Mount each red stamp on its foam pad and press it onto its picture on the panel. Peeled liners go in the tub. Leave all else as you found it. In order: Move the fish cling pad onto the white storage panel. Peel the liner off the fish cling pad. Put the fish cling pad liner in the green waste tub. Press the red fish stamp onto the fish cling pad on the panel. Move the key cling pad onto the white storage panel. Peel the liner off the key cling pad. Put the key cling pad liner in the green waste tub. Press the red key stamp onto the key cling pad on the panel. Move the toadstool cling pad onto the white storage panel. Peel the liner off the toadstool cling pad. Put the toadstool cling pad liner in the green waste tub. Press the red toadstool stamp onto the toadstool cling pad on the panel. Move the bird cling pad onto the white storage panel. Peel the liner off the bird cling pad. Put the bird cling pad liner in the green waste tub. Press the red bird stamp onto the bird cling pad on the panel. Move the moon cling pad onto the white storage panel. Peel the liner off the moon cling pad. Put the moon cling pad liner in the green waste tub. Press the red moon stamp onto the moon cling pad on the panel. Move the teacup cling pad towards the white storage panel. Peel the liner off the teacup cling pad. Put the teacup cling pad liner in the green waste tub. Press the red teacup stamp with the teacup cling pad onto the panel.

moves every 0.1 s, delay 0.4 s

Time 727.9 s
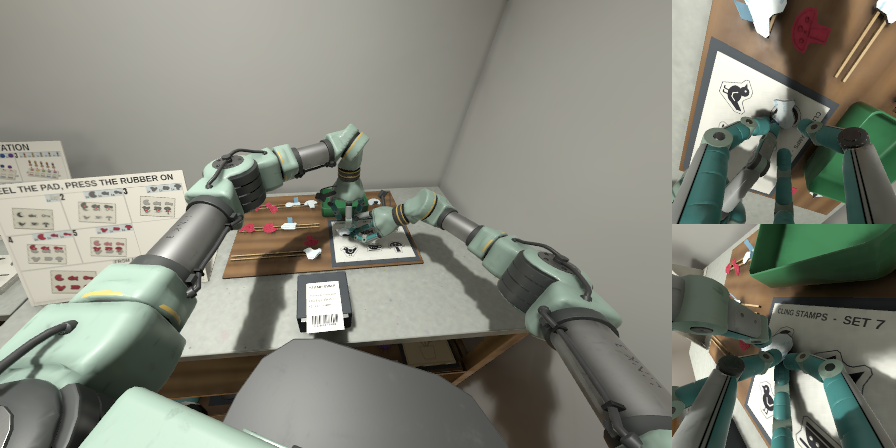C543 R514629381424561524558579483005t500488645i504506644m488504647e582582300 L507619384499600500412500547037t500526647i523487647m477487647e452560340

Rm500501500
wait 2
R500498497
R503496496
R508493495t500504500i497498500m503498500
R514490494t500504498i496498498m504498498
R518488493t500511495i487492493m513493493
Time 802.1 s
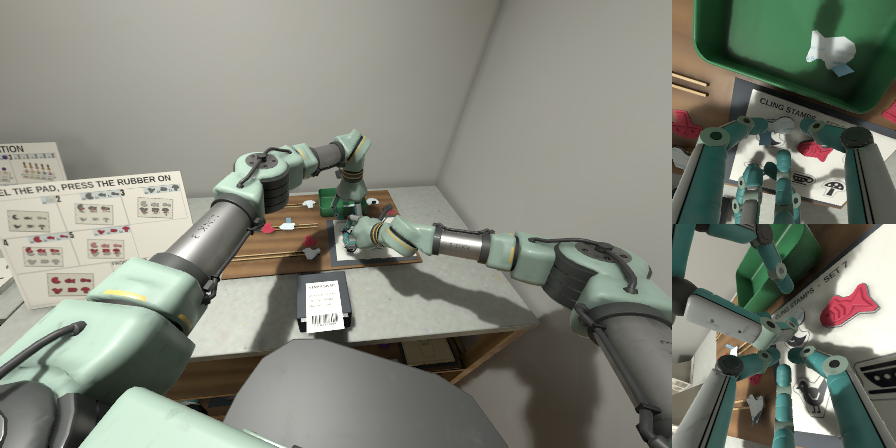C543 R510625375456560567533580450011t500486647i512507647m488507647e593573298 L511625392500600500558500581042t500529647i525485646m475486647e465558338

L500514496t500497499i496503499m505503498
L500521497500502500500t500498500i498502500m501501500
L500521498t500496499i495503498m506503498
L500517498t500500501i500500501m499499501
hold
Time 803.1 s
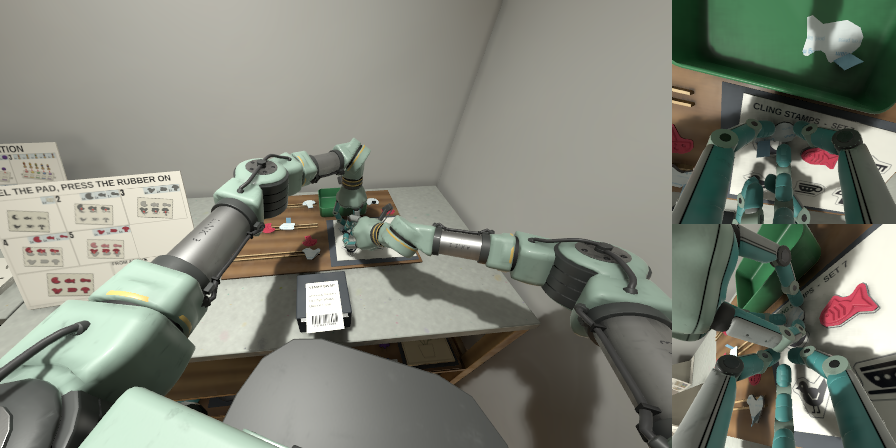C543 R510625375456560567533580450011t500486647i512507647m488507647e593574298 L511630392500600500565500576026t500521647i518490647m483490646e464561339

Lt500494500i495503500m505503500
Li495503500m505503500
Lt500496498i495503497m504503497
Lt500493495i489506493m511506493
Lt500489493i484509490m516509490
Lt500488494i483509490m517509490
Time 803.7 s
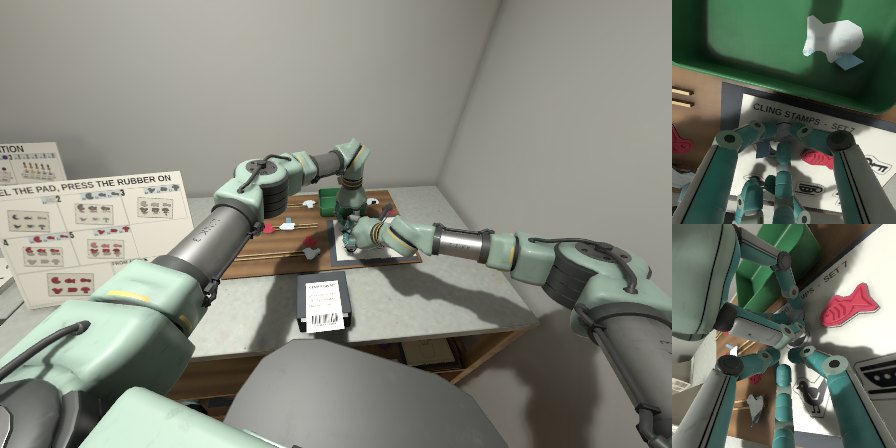C543 R510625375456560567533580450011t500486647i512507647m488507647e593574298 L511630392501600500565499576017t500515647i515491647m486492647e464561339

Lm516509490
Lt500487493i482510489m518510489
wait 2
R500500505500504500500
R499501511501507501500
R498504516501508501500
R496506516500507501500 Lt500495498i492504496m508505496
R495507514500504500500 Lt500504504i504497504m496497504
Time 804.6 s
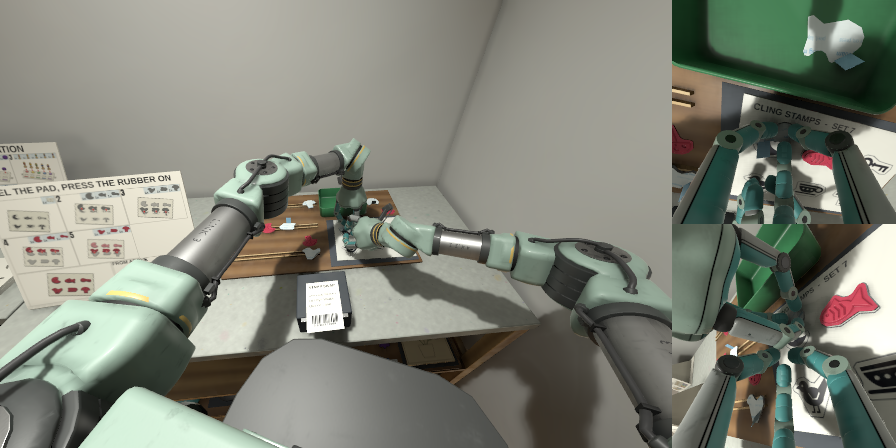C543 R510625375456560567533580450011t500486647i512507647m488507647e593574298 L511630392500600500565500576015t500514646i515492647m486492647e464561339

R495506510e485503506 Lt500503502i502499502m498499502
R497503505 Lt500505503i504497503m496497503
Lt500502501i502499502m497498502
Ri501499500
Lm497498502
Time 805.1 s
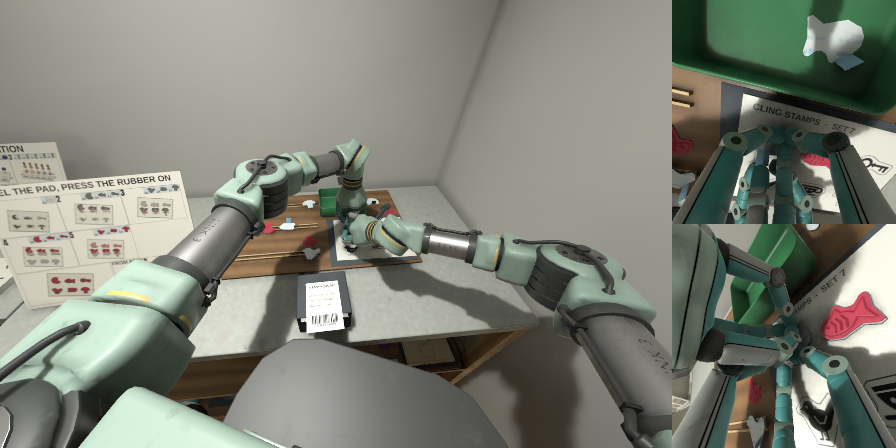C543 R509627381461560570528580447011t500486647i512507647m488507647e588577300 L511630392500600500565499576000t500508644i507496643m494497644e464561339

Lm497497502
R499499498498504499500i502498500 L499497498m496497502
R497499498496510496500 L499495499t500499500i498501500m498498502
R495499497494515494500 L500493498500501500500t500495500i495502500m503501501
R495499497494518493500 L501492496500502500500
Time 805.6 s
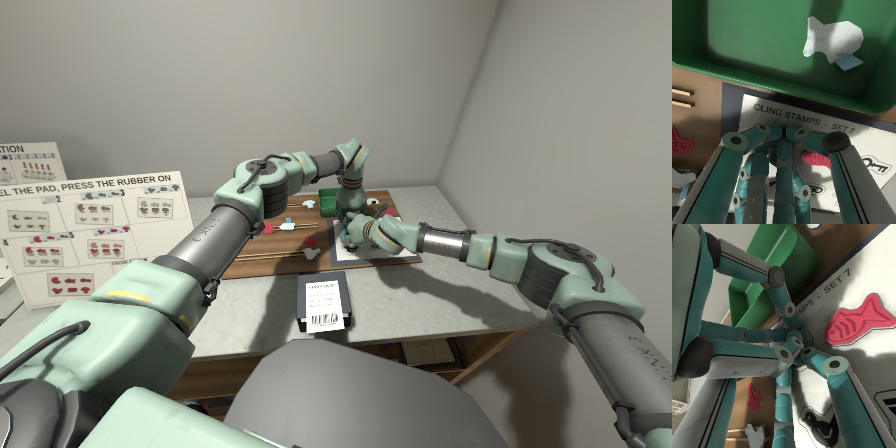C543 R508629383462559571528580448011t500486647i511508646m488507647e586577300 L511630392501600500565499576006t500512646i510494647m492496646e464561339

R495499497493519493500 L503492492500504500500t500495500i495503499m506503499
R495499498493520493500i499501500e462482513 L505494488500505500500t500499500i498501499m502501499
R495498498493520493500e456476514 L506497487500505501500t500496498i494504497m506504497
R495499497493519493500e455472512 L505500489
R496498497495515494500e464479508 L503502493500502500500t500496498
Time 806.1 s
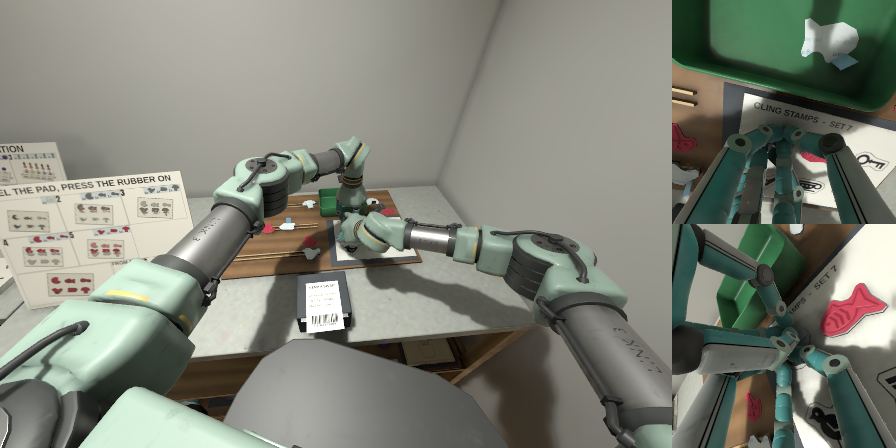C543 R507629382477566572523575439012t500486647i513506646m488507647e580574303 L511629392500600500565500576001t500508647i507496647m492495647e464560339

Re478488504 L502504495500501500500
L501505497
L501504498
R501498499 L500503498
hold
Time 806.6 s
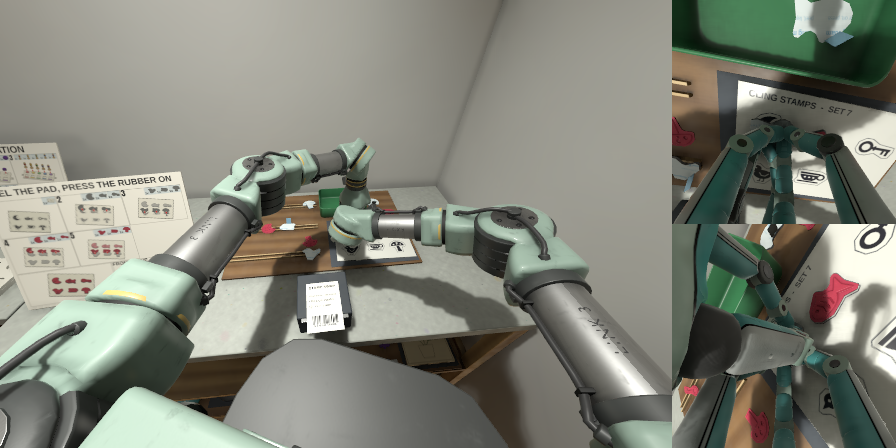C543 R506629382501573568513568427011t500486647i512507646m488507647e564565308 L513629388500600500569500572000t500508647i506496647m493496647e463560339

hold
hold
L500501498
hold
R501499499
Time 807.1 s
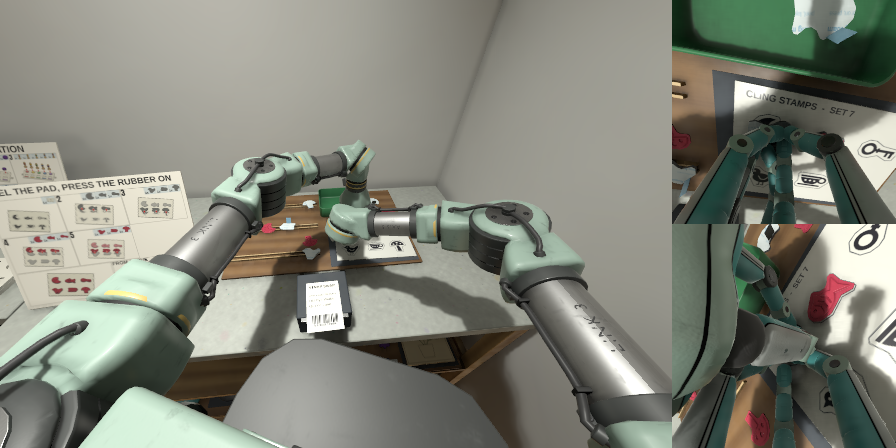C543 R506629382503573568512567427011t500486647i512507646m488507647e562563309 L513630388500600500570500572000t500508647i506497647m493497647e463561339

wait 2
R502499499t500505500i496498500m504497500 L500502498
Re499497500 L500504498
Rt500505500i496498500m505497500 L500505498
Rt500501500i496497500m505497500 L500506498i495502497
R501498499i496497500m501500500
R501497499t500500499i495497500m500500499e497495501
R501495500t500511495i490494494m511493493 L499506498t500497498m505503497
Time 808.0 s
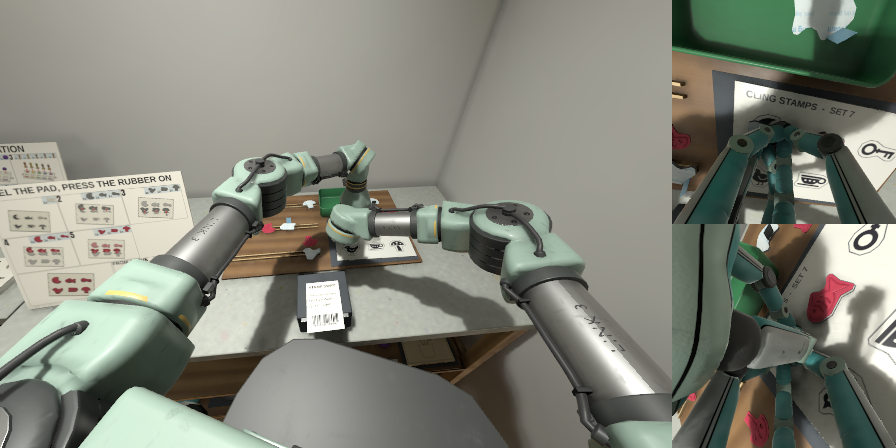C543 R507630382503573568512567427005t500490647i509505647m491505647e562564309 L513630388500600500570500572000t500508647i506497647m493497647e464561339

R501494500t500519489i481489484m522487484 Lt500489493i485508490m515509490
R501494500t500525485i474484475m529483476 L499506498t500480488i475514481m524514481
R501494499t500523485 Lt500477485i471516476m528516476
Li472516477
hold
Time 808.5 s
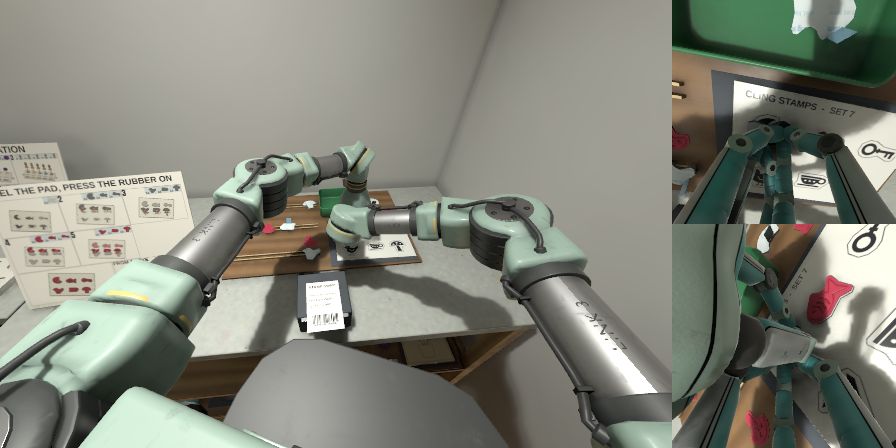C542 R507629382503574568512567427000t500491647i506504647m493505647e562561309 L514630389500600500570500572000t500508646i506497646m494496647e464561339

hold
L499501497
L499496497
L501489498
R500496499 L502483498t500479486i473516478m527516477
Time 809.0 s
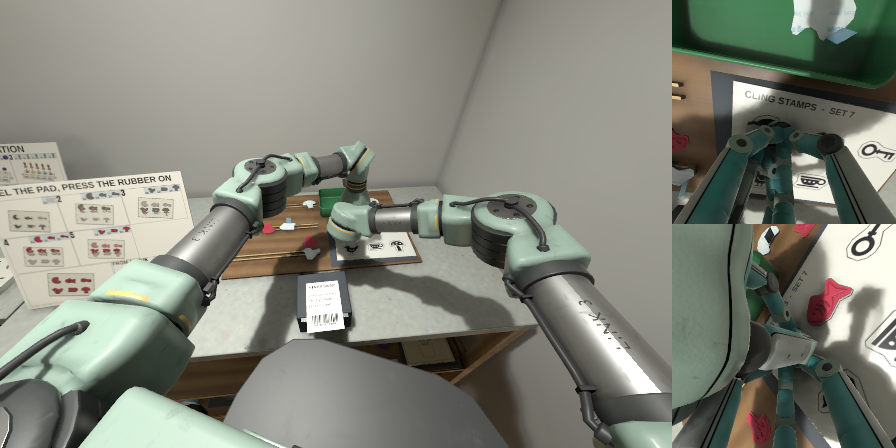C543 R507628382503574567512567426000t500493646i506504646m496505646e562560309 L513630389500600500570500572000t500506646i505497645m495497646e464561339

R501494499i474484477 L504475500t500487491i481511485m519511485
R502492497 L505470501t500502498i498501496m502501496
R502490493 L505470502t500513501i511494501m490494501
R502489488 L504475502t500513501i512493501m489493501
R500490482 L502484501
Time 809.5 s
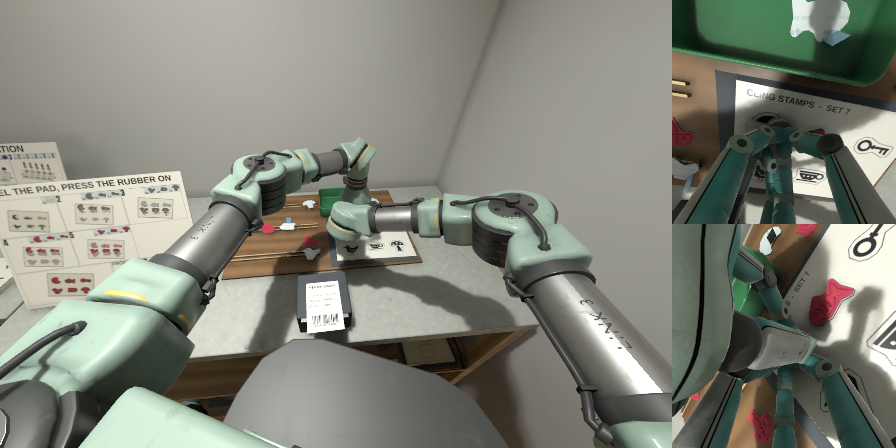C543 R507628382503574568512567427000t500493646i506504646m496504645e562559309 L514627388500600500570500572000t500506646i505497646m495497646e464559339

R499492477
R498494476
R499495478 Lm499499500
R499497485
hold
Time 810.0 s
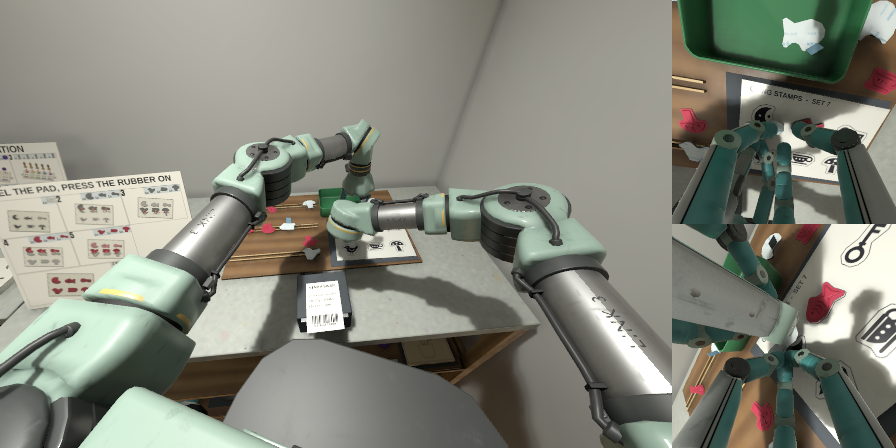C543 R507624378503573568512567427000t500493646i506504646m496504645e563556308 L515618390500600500570500572022t500520646i516491646m484491646e467554338

hold
hold
R500501505t500519488i476486480m523485481 Lt500496500i496502500m503502500
R500503511t500515491i480489485m519488486 Lm504503500
R500505518t500513493i484490488m516489489 L498502497t500496500i496502500
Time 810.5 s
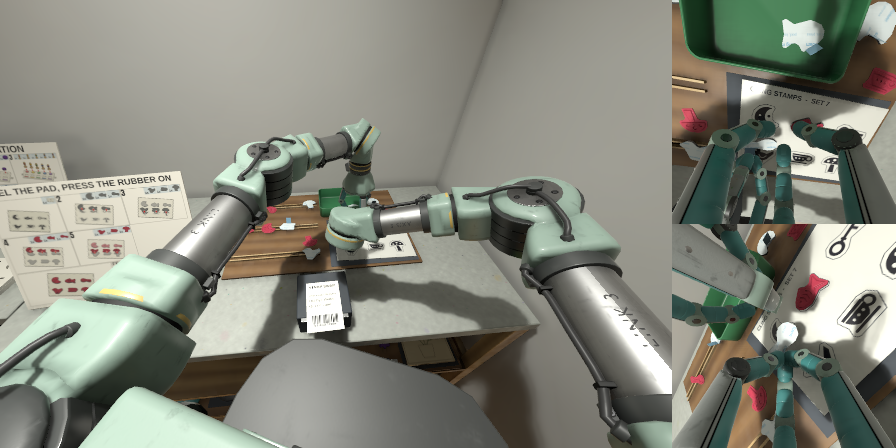C543 R506623372503573568512567427000t500493646i506504646m496504645e565553308 L515618390500600500570500572024t500520646i517490646m483490646e467553338

R500507521t500511494i486492490m513491491 L497506497500499500500t500495500i496502500m504503500
R501509520t500509495i488493492m512492492 L495512497500498500500i496502500m504502500
R500511516t500508496i489493493m510492494 L494515496500497500500t500496500i496502500m504502500
R500511509i490494493m509493494 L493519495501496500500t500495500i495503500m505502500
R500509504t500507496i490494494 L493520495i496503500m505502500
Ri491495494m508494494 L495519496500497500500t500495500i495503500m505503500
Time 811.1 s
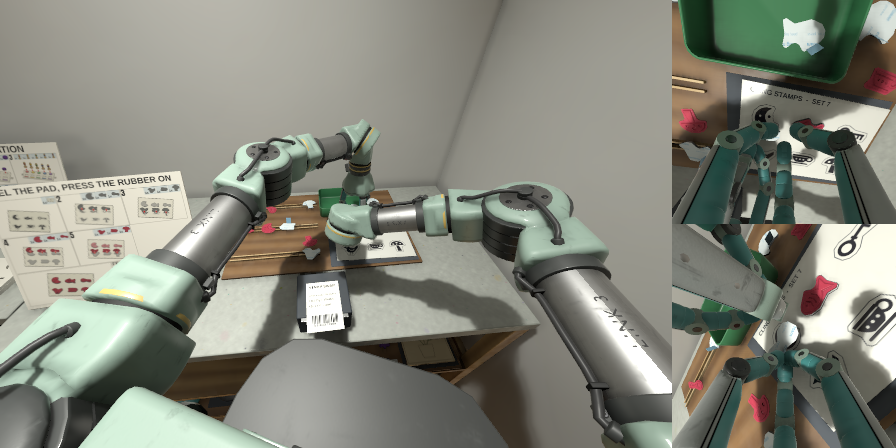C543 R506625377503574568512567427000t500493646i506504646m496504646e563556309 L515618390500600500570500572015t500515646i513492647m487493647e467554338

R501502499m508494495 L497517497t500495500i495503500m505503500
Rt500507497i491495495 L499514497500499500500t500495500
Rm507494495 L500510497t500496498i494503497m506504497
Ri492496495 L500506498t500493497i491505495m509506495
Lt500492495i489507493m511507493
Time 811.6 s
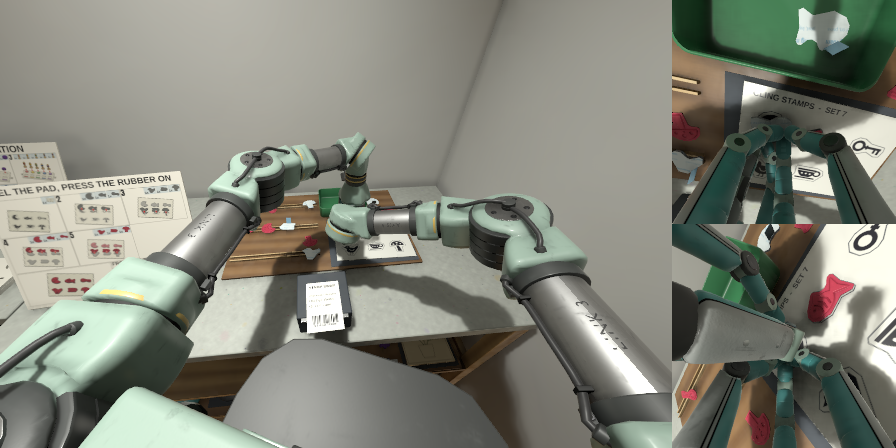C543 R506629382503574568512567427000t500492646i507504646m496504646e561561309 L513626389500600501566500575002t500509647i508496647m493495647e463558339

Lt500491496i489507494m512507493
Rm507495496
hold
hold
Rt500513493i485492491m514491491 L500506498t500487492i482511488m518511487
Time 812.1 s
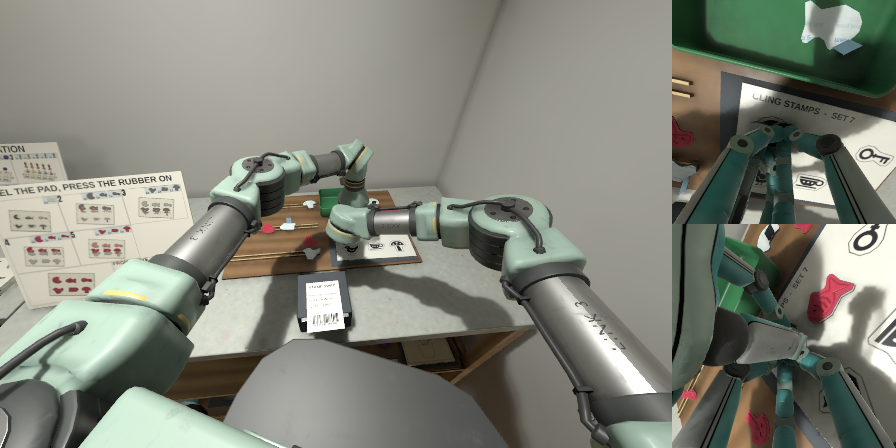C542 R506629382503573568512567427000t500491647i507503646m496504646e562561309 L512630390500600501566499575000t500507647i506496647m494496648e463560339

Rt500520487i476487482m522486482 L500507498t500479487i474516479m527516478
Rt500523484i473485477m526484477 L500509498t500476484i470518475m530518474
L501511497m530518474
R500497499t500523485 L501512497i471518475
R500495499 L500513497
R500493499
R500492499
R501491499
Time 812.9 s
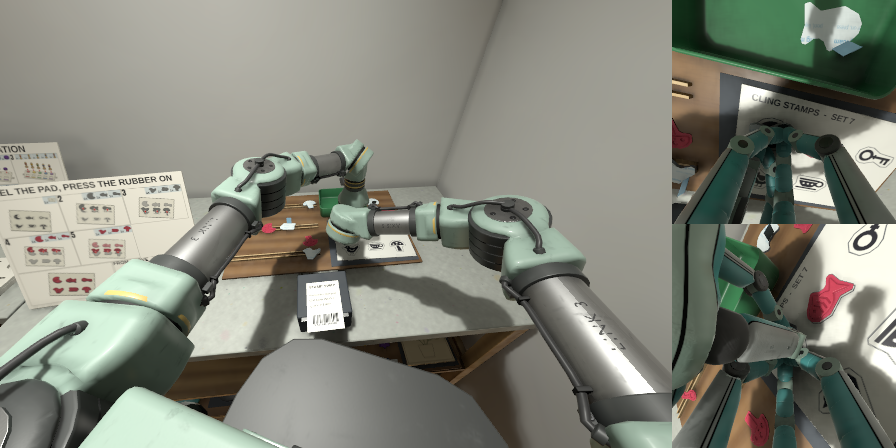C542 R507630382503573568512567427000t500492646i507502646m497504645e562561309 L512630390500600501566499575000t500505646i505496646m494496647e463561340

R501490499
R501489499
hold
hold
Ri473485477
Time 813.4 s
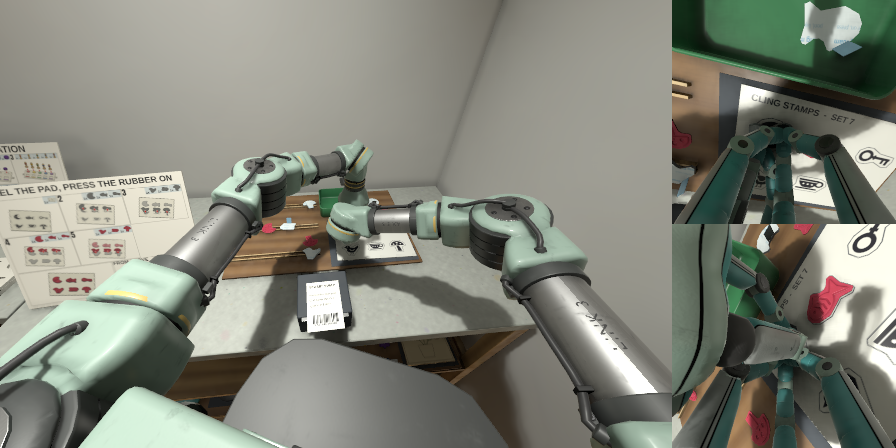C542 R507629382503574567512566426000t500493646i507503646m497504645e562561309 L513630390500600501566499576000t500505646i504496646m494496647e464561339

hold
hold
R499490500t500524483i471484474m527482474
R499489500i470483474
R499487500i470483473
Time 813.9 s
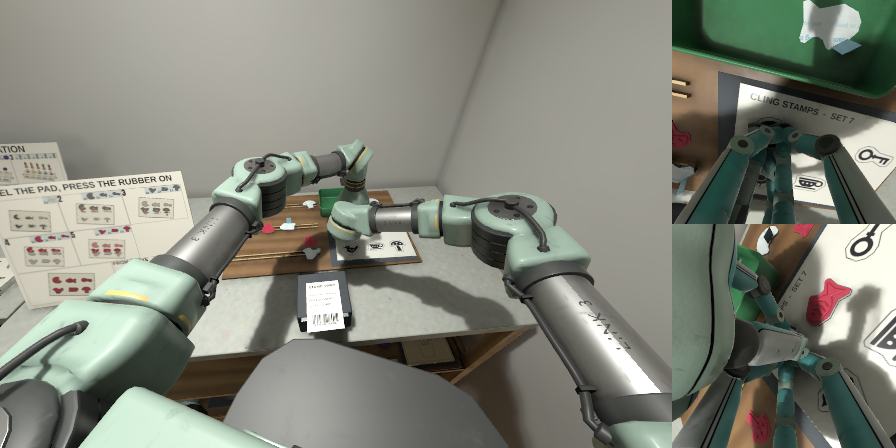C542 R507628382503574567512566426000t500493646i507503646m497505645e562560309 L513630390500600501566499575000t500505646i505496646m495496647e464561339

R499487500m528481473
R499487500t500524483
hold
R498489500502500500500
hold
hold
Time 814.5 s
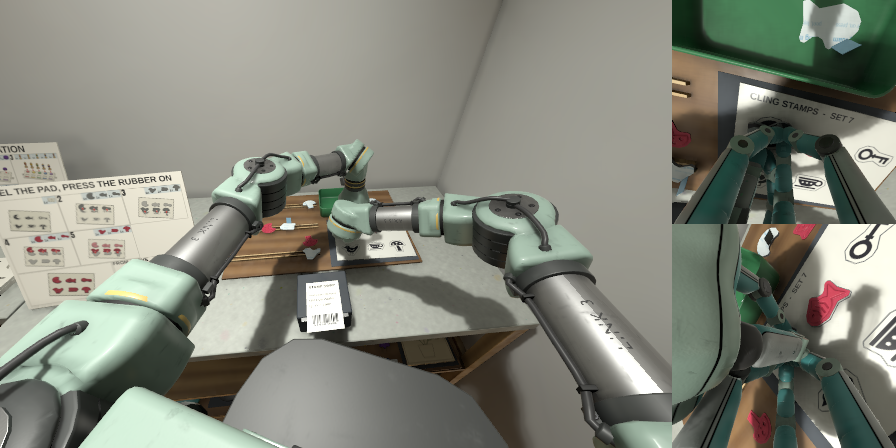C542 R507628382503575566512566426000t500493646i506504646m497505646e562560309 L513630390500600501566499575000t500505646i505496646m495497647e463561339

L499510497
L499507497
R498489499 L500505497
R498489499 L500502498t500483489i478514483m523514482
R498488499 L501501498t500489494i485510490m515510490
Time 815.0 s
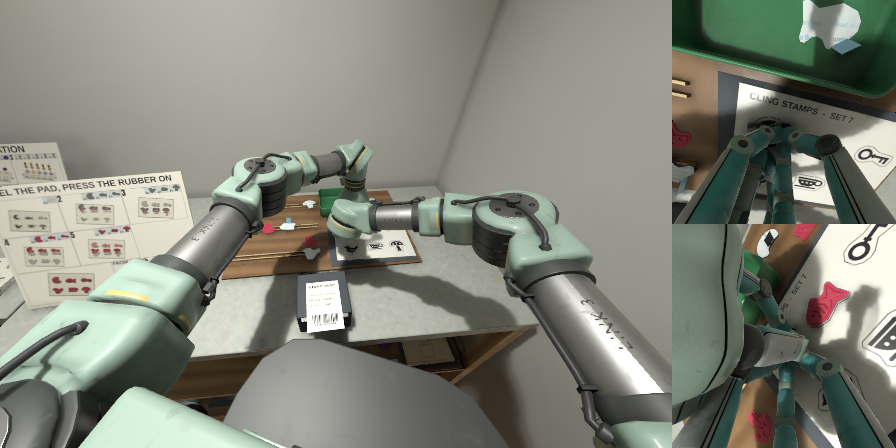C542 R508627382504575566511566425000t500494646i506504646m497505646e562559309 L513630390500600501566499575000t500505646i505497646m495497647e464561339

R497489499 L501500498t500496497i494505496m507505495
Lt500498498i497504498m504504497
R498491498 L500501498
hold
Rt500521485i470487475m527483474 Lt500496498i496503497
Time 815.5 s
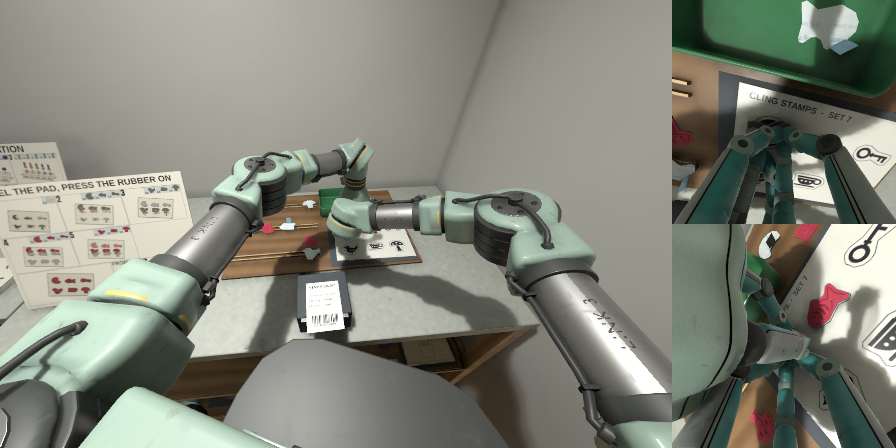C543 R507626382504574567511566426000t500493646i506504646m497505646e562559309 L513629389500600500566500575000t500506647i505497646m494497647e464560339

R501498499 Lm505503497
Rm527482474
Ri469486474
R501498496 L500495497
R500498490 L500489497
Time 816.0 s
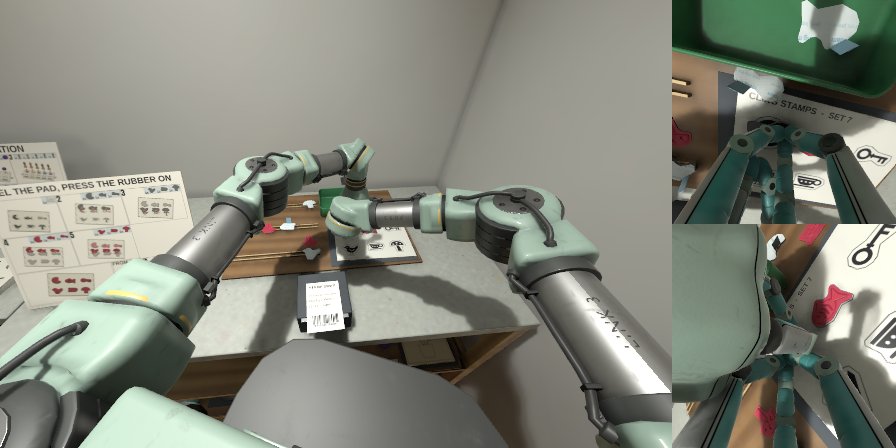C543 R507624382503574568512567427000t500496644i507500645m498504645e562557309 L513629389500600500566500575000t500508647i506497647m493497647e464560339

R501498487t500519487i471487477m523482478 L499478500
Rt500513491i478492484m517486485 L498467504
Rt500506495i486496491m509491492 L490460509500499500500
Rt500500499i494501497m501496498 L478458513500497500500
Rt500498500i497503499m499498499 L461465513500492500500
L444477510500487500500
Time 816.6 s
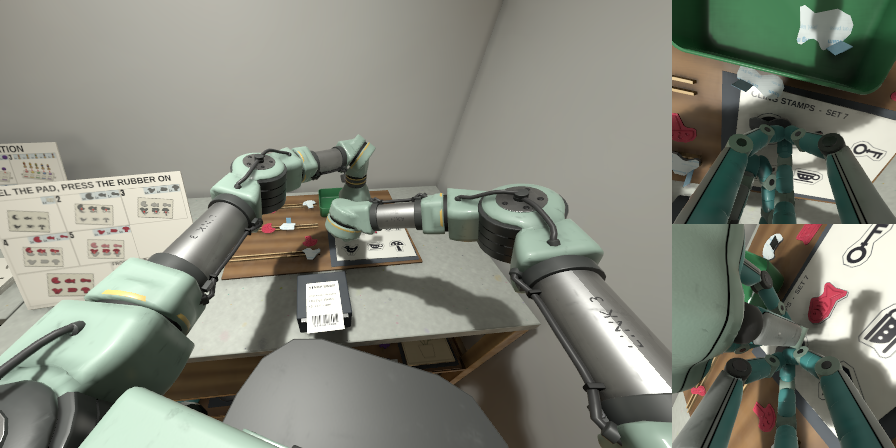C543 R507624379503573568512567427000t500496645i508501646m498506645e563556308 L513626389500600500566500575000t500508647i506497647m493497647e464559339

R497499503500499501500t500499500i497503499m500498499 L432491507500482500500t500500499i499501499m502501498
R493499510500498502500t500496500i500504500m497500500 L426500505500479500500t500512500i511494500m490495500
R489499519500496503500t500493501i504505501m493503501 L426505506500477500500t500524500i523487500m477487500
R485498527501493505500t500493501i505505501m493504501 L427508508500476500500t500526500i526485500m474485500
R485498529501492505500m495503501 L430512511500476500500t500519500i519489500m481488500
